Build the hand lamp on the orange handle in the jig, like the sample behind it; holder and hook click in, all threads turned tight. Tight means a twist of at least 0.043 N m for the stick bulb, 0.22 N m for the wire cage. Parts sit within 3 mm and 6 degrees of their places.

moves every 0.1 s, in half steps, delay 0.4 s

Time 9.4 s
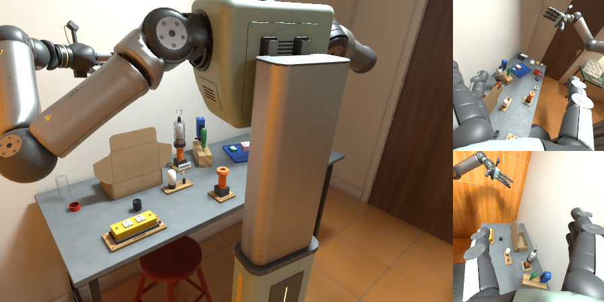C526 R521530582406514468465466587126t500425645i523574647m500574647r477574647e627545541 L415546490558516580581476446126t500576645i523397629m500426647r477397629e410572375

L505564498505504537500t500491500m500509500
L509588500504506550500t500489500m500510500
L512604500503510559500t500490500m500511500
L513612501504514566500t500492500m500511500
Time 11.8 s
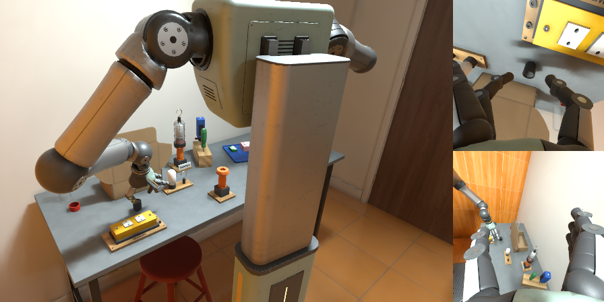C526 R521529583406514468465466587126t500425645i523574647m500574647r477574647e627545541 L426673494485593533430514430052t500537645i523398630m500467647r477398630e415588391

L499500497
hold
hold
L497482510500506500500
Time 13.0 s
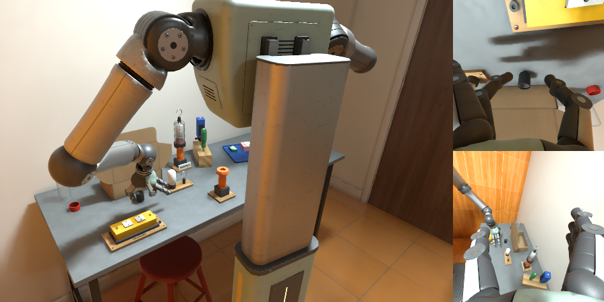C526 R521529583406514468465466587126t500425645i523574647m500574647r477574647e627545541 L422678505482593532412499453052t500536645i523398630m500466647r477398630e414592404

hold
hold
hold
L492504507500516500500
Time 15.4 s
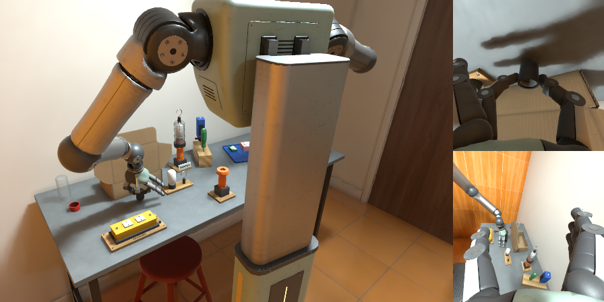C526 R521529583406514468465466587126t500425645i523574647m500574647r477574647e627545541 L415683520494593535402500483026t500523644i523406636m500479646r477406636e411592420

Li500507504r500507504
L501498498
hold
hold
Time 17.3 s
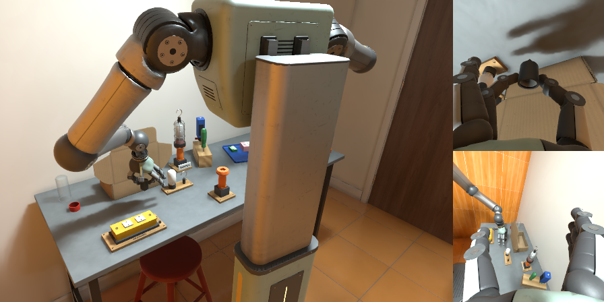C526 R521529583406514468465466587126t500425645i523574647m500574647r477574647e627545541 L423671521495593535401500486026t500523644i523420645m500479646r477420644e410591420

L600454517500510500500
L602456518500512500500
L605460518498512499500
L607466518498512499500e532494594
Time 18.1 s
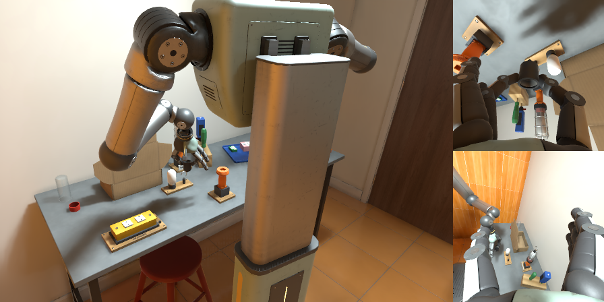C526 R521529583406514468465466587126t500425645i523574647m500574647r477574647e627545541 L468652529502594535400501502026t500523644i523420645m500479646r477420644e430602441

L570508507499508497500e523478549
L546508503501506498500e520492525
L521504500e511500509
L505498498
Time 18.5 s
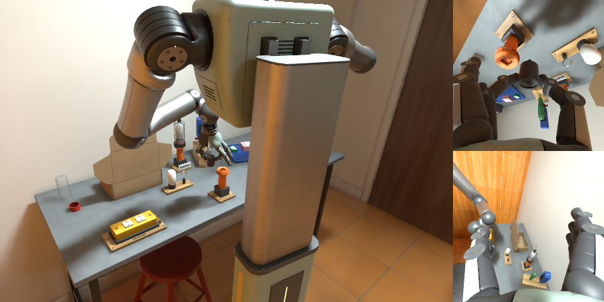C526 R521529583406514468465466587126t500425645i523574647m500574647r477574647e627545541 L492648533505594535401501512026t500523644i523420645m500479646r477420644e431593463

hold
hold
hold
hold
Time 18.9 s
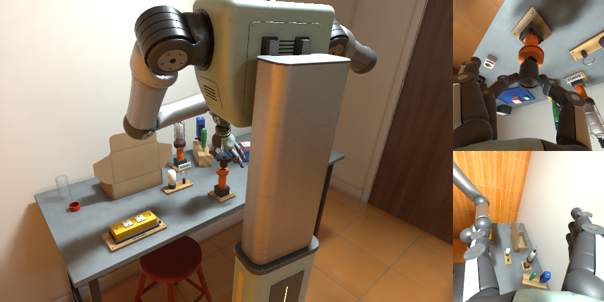C526 R522529583406514468465466587126t500425645i523574647m500574647r477574647e627545541 L503650535506594534401501516026t500523644i523420645m500479646r477420644e435591470

L496506500501498498500
L493512501
L496510500
L498504499501500498500
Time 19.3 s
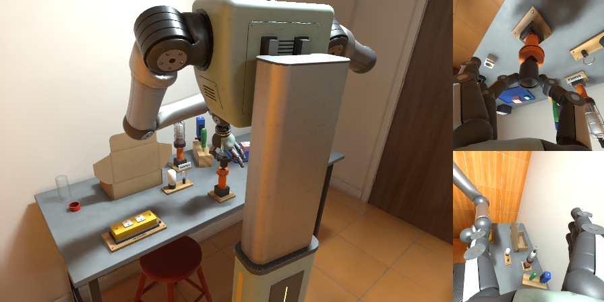C526 R521529583406514468465466587126t500425645i523574647m500574647r477574647e627545541 L503650535507594534401501516026t500523644i523420645m500479646r477420644e435591470

L498504499
L499508497
L497512496
L497512496
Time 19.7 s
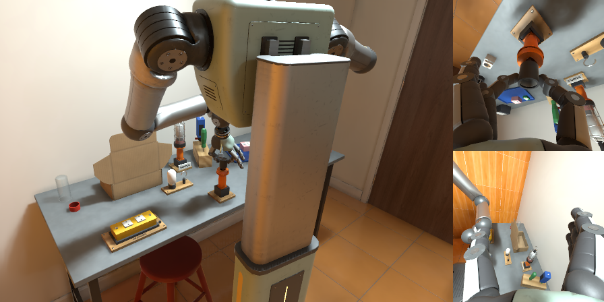C526 R521529583406514468465466587126t500425645i523574647m500574647r477574647e627545541 L502652536507594535401502515026t500523644i523420645m500479646r477420644e434591469

L500510496
hold
hold
L500512496t500471486i500501500m500542475r500501500
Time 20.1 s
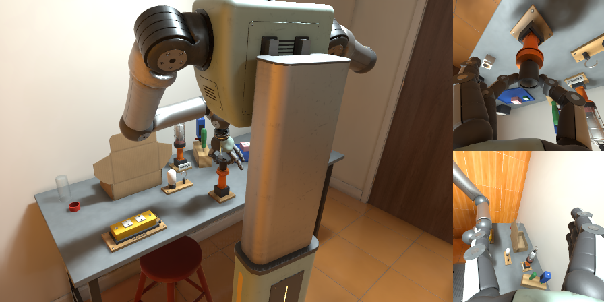C526 R522529583406514468465466587126t500425645i523574647m500574647r477574647e627545541 L502654536508593535401503515026t500523644i523420645m500479646r477420644e433591468

L500518496t500461477m500554459
L498522495t500460476i500501500m500555456r500501500
L498526492i500501500r500501500
L499530490
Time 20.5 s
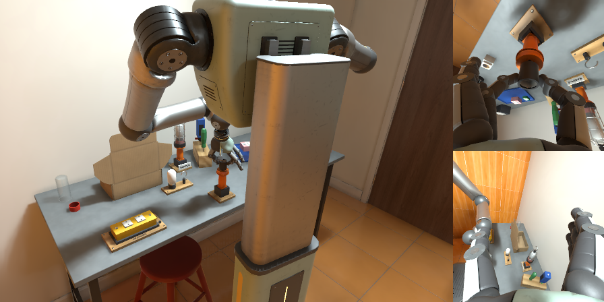C526 R521529583406514468465466587126t500425645i523574647m500574647r477574647e627545541 L502654536508593535401503515026t500523644i523420645m500479646r477420644e433591468

L499532490497500501500
hold
L499526493
hold
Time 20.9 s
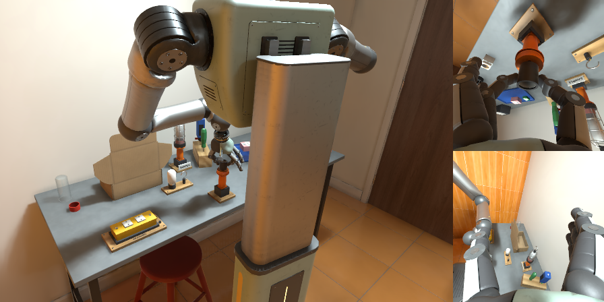C526 R522529582406514468465466587126t500425645i523574647m500574647r477574647e627545541 L502656536508593536401503515025t500521643i523422645m500479645r477422645e432591468

hold
L498508495t500462479m500554461
L500492496t500467483i500501501m500549469r500501501
L501490498t500472487i500502501m500543476r500502501
Lt500477491m500536482
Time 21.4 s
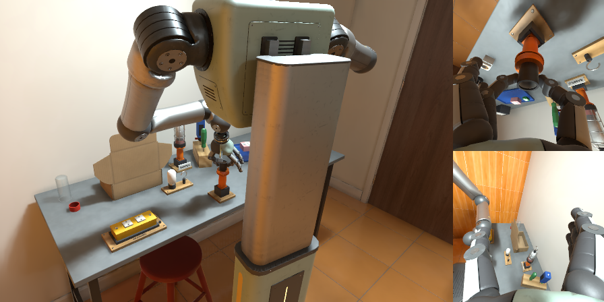C526 R521529582406514468465466587126t500425645i523574647m500574647r477574647e627545541 L502657536508593536401503514025t500522643i523422645m500479645r477422645e432591468

Lt500480493i500501500m500532486r500501500
Lt500482494m500529488
Lt500482494i500499500m500527489r500499500
Lt500483494m500525489
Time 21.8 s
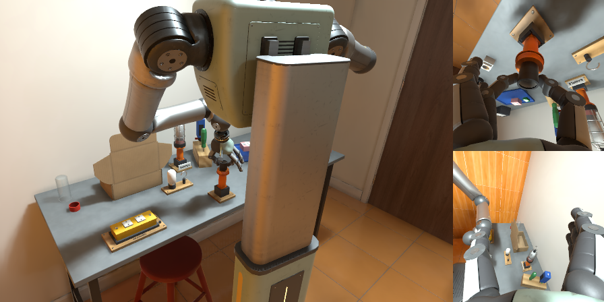C526 R522530583406514468465466587126t500425645i523574647m500574647r477574647e627545541 L502656536508593535401503515025t500522643i523423645m500479645r477423645e433592468

Lt500484495i500499500m500523491r500499500
Lt500492498m500512497
L499500497t500500499i500501500m500501500r500501500
L499502497t500501500m500499500
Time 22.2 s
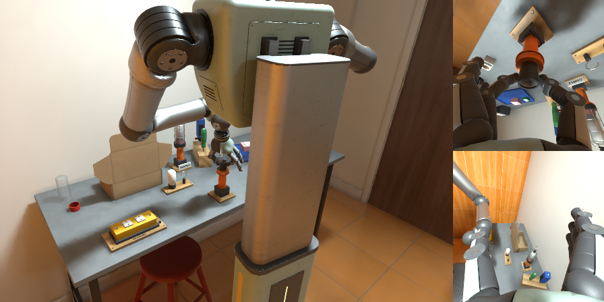C526 R521529582406514468465466587126t500425645i523574647m500574647r477574647e627545541 L502655536508593535401503515026t500523644i523424645m500479646r477424645e433591468

hold
hold
Li500498499r500498499
L498486495t500503500m500496500
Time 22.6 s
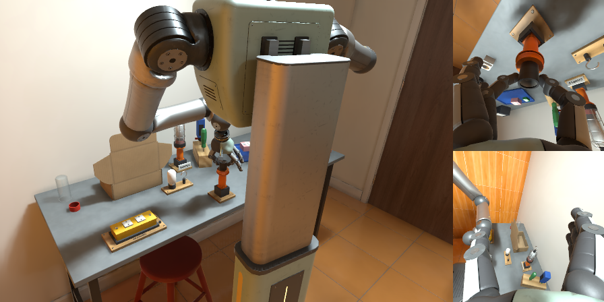C526 R522529583406514468465466587126t500425645i523574647m500574647r477574647e627545541 L502656536508593535401503515028t500524644i523423646m500478646r477423646e433591468

L498468492t500509500i500488494m500491500r500488494
L485448489500498500500t500514500i500483491m500486500r500483491e495484520
L464434487500494500500e469454540
L434436486497490501500t500507500i500487491m500493500r500487491e436426544
L406448484496484500500i500490492r500490492e411406532
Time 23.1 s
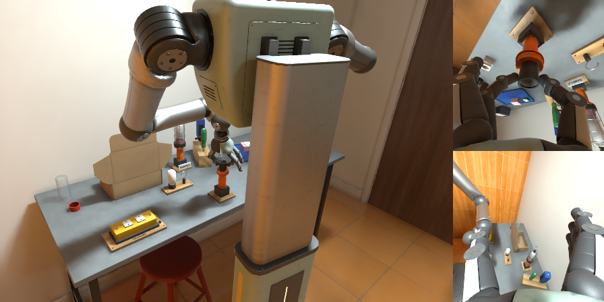C526 R521529583406514468465466587126t500425645i523574647m500574647r477574647e627545541 L502655536507593535401502515031t500526644i523423645m500476646r477423645e433591468

L388462483496482500500i500492493r500492493e398396514
L382468482496480500500i500494495r500494495e398390498
L384470481494480499500e409388486
L382468482496480500500e417384476
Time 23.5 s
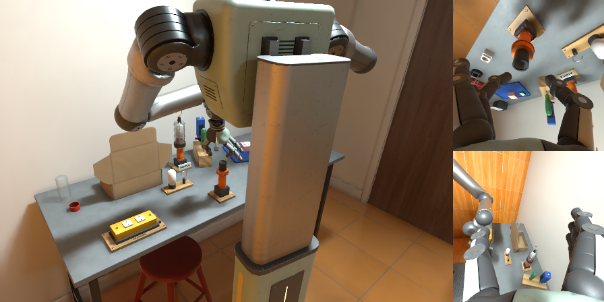C526 R522529583406514468465466587126t500425645i523574647m500574647r477574647e627545541 L495642534506593535401503511056t500538645i523406636m500464646r477406636e426583474

L384468483496480500500e428406460
L381468484496480500500e439438441
L384470483496480500500
L384470483497482501500
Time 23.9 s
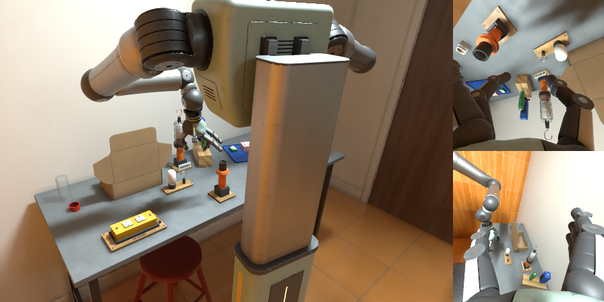C526 R521529583406514468465466587126t500425645i523574647m500574647r477574647e627545541 L470635530502594533400503496057t500538645i523398629m500463646r477398629e404560474

L385470484497482501500
L383468485497480501500
L384468483499480502500
L386470482499480502500e479470443
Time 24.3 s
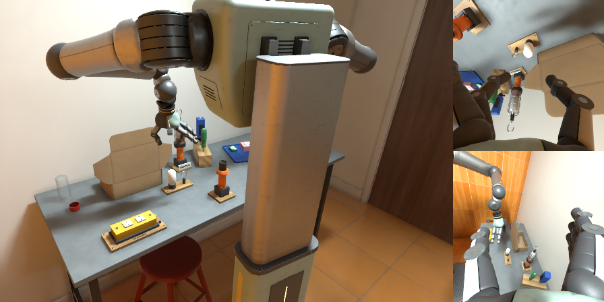C526 R522529583406514468465466587126t500425645i523574647m500574647r477574647e627545541 L444628527497595530402503481057t500538645i523397629m500463646r477397629e390544461

L387470485499480502500
L385470484499480502500
L384472483499480502500
L382474482498480503500
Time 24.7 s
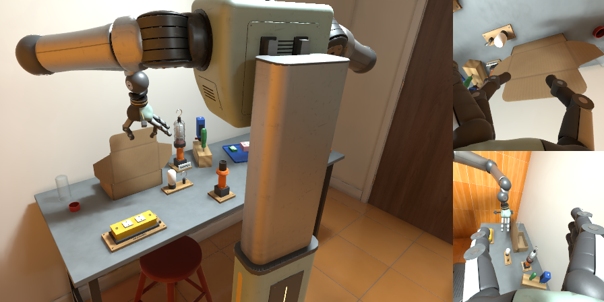C526 R521529583406514468465466587126t500425645i523574647m500574647r477574647e627545541 L419622524493596528406502467057t500538645i523397629m500463646r477397629e383538445

L383482480498478503500
L388496479501476503500
L396522474503472504500e499498486
L403550469503468504500
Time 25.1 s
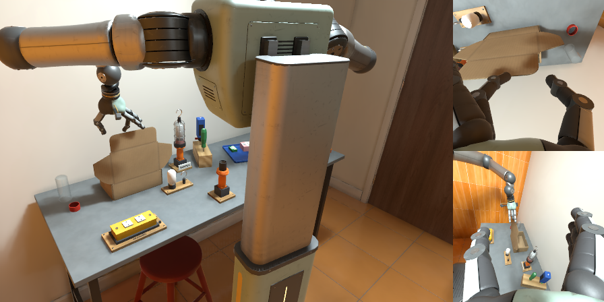C526 R521529583406514468465466587126t500425645i523574647m500574647r477574647e627545541 L394615521488596526412502453057t500538645i523397629m500463646r477397629e380533434

L428578469503470504500
L454600467502472505500
L476614468502476505500
L497614473503480504500
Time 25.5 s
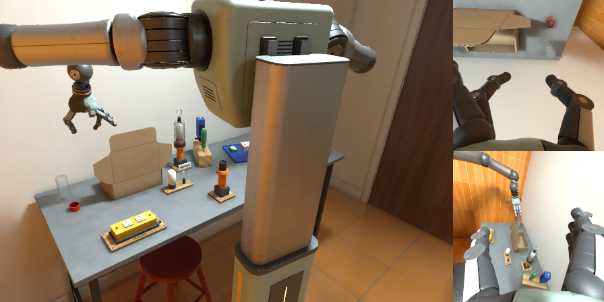C526 R521529583406514468465466587126t500425645i523574647m500574647r477574647e627545541 L368615516482596523422500438057t500538645i523397629m500463646r477397629e379532428

L507616472503480504500
L510616474504480505500
L510616474505480503500
L509608475505482503500
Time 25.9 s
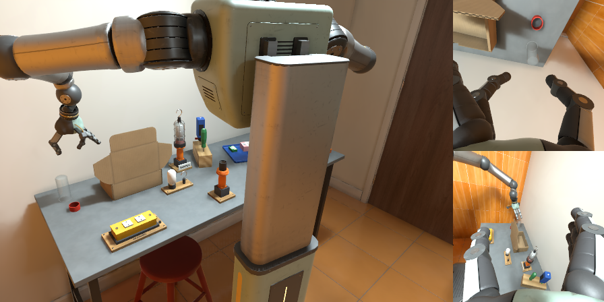C526 R521529583406514468465466587126t500425645i523574647m500574647r477574647e627545541 L356636510475595519437499423057t500538645i523397629m500463646r477397629e380539428

L507588479503486502500
L506560485501492503500
L505532491501496503500
L504512497502498501500
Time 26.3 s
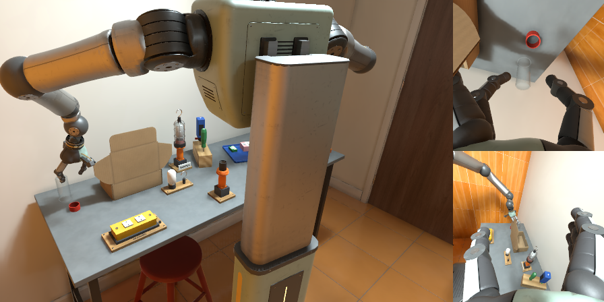C526 R521529583406514468465466587126t500425645i523574647m500574647r477574647e627545541 L357662505470594516450499414057t500538645i523397629m500463646r477397629e383551430

hold
L501498498
hold
L497508501
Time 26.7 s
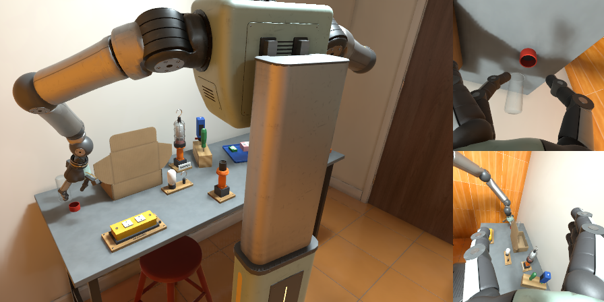C526 R521529583406514468465466587126t500425645i523574647m500574647r477574647e627545541 L358676502468593515456499410057t500538645i523397629m500463646r477397629e386559433

L494522506
L493540508t500496500m500504500
L493556505t500498500m500503500
L493556505t500494500i500503503m500510499r500503503
L492546502t500498500i500500501m500502500r500500501
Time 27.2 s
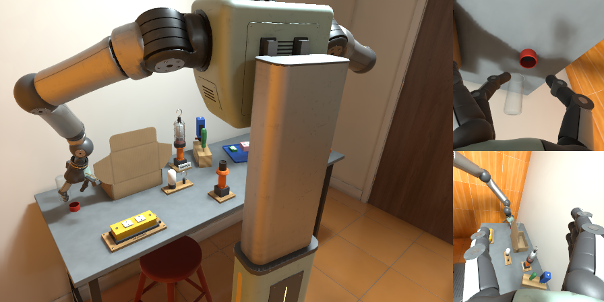C526 R521529583406514468465466587126t500425645i523574647m500574647r477574647e627545541 L357677502467593515457500410057t500538645i523397629m500463646r477397629e386560433

L493526501t500495500m500504500
Lt500495500i500499499m500504500r500499499
Lm500504500
L501498498t500495500m500504500
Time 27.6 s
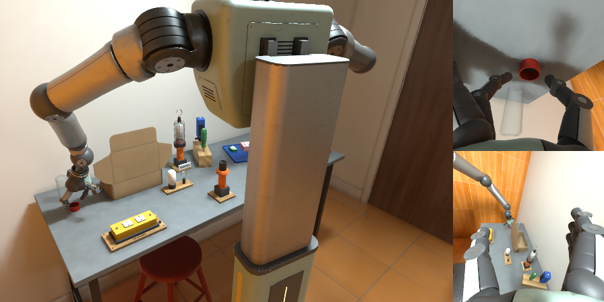C526 R521529583406514468465466587126t500425645i523574647m500574647r477574647e627545541 L356688504468593515457500410051t500536645i523398629m500467646r477398629e391567440

Lt500495500m500504500
hold
L501492498t500497499i500499499m500505499r500499499e499492506
L501480498t500493498i500501501m500513497r500501501
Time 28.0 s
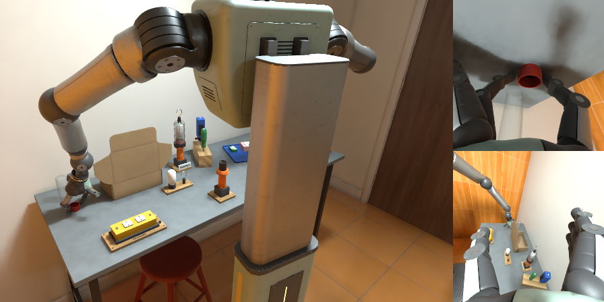C526 R521529583406514468465466587126t500425645i523574647m500574647r477574647e627545541 L355692504468593515457500410041t500531645i523399631m500472646r477399631e393570442

L501464498t500488497i500505504m500520494r500505504
L500452496t500488497i500507506r500507506
L499452497t500487497i500508506m500519494r500508506
L499462497t500486496i500506505r500506505
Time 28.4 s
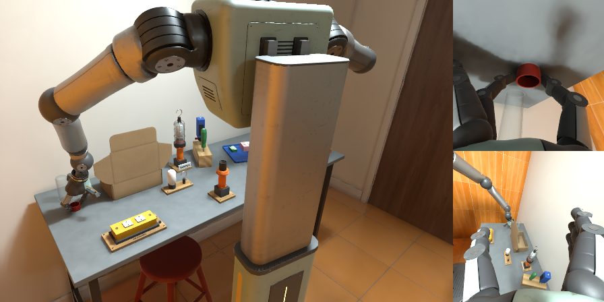C526 R521529583406514468465466587126t500425645i523574647m500574647r477574647e627545541 L355692504468593515457500410036t500528645i523400631m500474646r477399631e393569442

L501478498i500506504r500506504
hold
hold
hold
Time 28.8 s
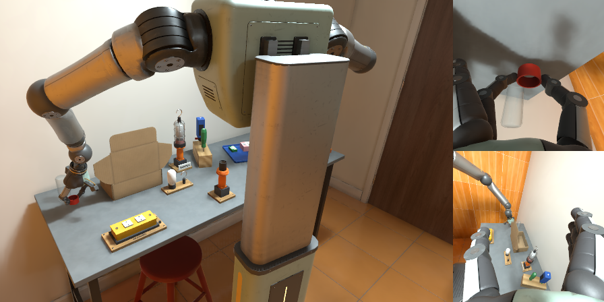C526 R521529583406514468465466587126t500425645i523574647m500574647r477574647e627545541 L355683504467593516457500410034t500527645i523406636m500476646r477406636e389563438

L501494498
L499480502500504500500
L497458505498508499500
L498428512497512498500
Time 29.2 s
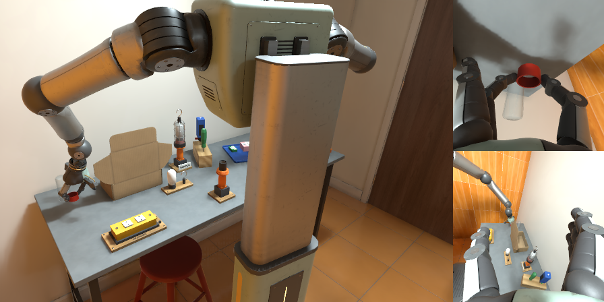C526 R521529583406514468465466587126t500425645i523574647m500574647r477574647e627545541 L355680504468593515457500410033t500527645i523415642m500476646r477415642e388562437

L496404519497514496500
L495390520497518496500e478442490
L494382522497520498500e481440494
L496382523497520498500e485446494
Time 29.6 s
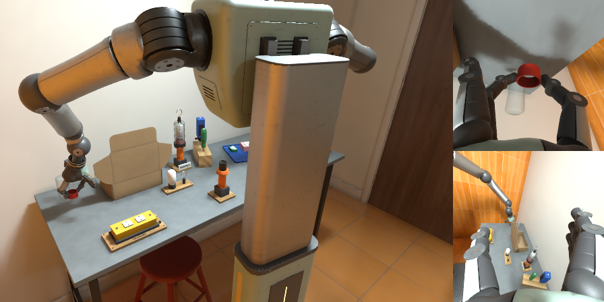C526 R521529583406514468465466587126t500425645i523574647m500574647r477574647e627545541 L354676505468593516454499411033t500527645i523416643m500476646r477416643e387559435

L498380524497522496500e489452496
L510386524496522495500e492456502
L523386529497524496500e493456508
L544392532497526496500e496460516
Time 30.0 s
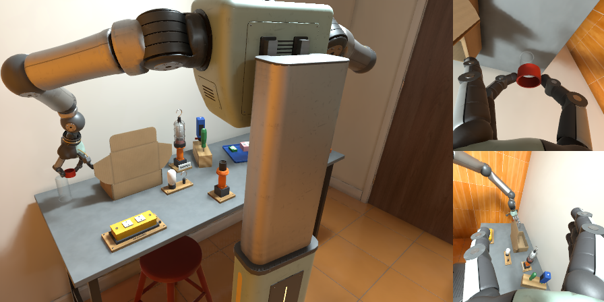C526 R521529583406514468465466587126t500425645i523574647m500574647r477574647e627545541 L354653509472594518443499418033t500527645i523416643m500476646r477416643e382547432

L563406531497528498500e498468520
L584426534497528498500e500474528
L600446533499526497500
L611466530499526497500e505482537
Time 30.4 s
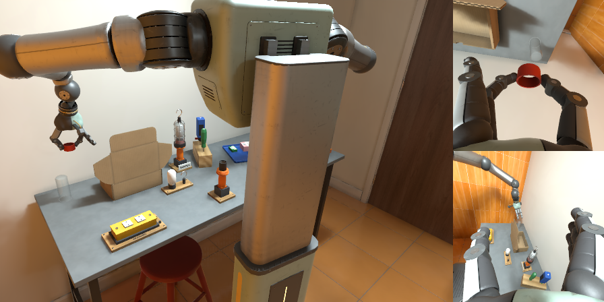C526 R521529583406514468465466587126t500425645i523574647m500574647r477574647e627545541 L356627515478595521429499430033t500527645i523416643m500476646r477416643e380536430

L616482526499524497500e507478545
L617492524499522497500e509474553
L615498521501520498500e510482552
L616500522501520498500e513492555
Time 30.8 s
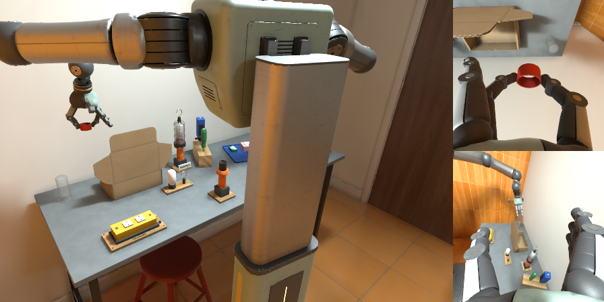C526 R521529583406514468465466587126t500425645i523574647m500574647r477574647e627545541 L373611523484596523416499446033t500527645i523416643m500476646r477416643e379530434

L621504522501522498500e519486568
L617508520501522498500e523490570
L616512517501522498500e525504569
L614518513501520498500e530512569
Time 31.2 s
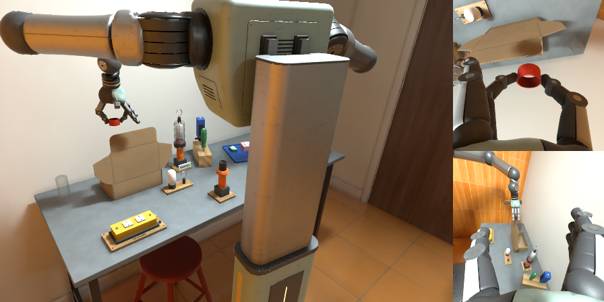C526 R521529583406514468465466587126t500425645i523574647m500574647r477574647e627545541 L399608529489596525408500461033t500527645i523416643m500476646r477416643e381526443

L613524511503520499500
L612532508504522497500
L610536504504522497500
L609542502503522499500
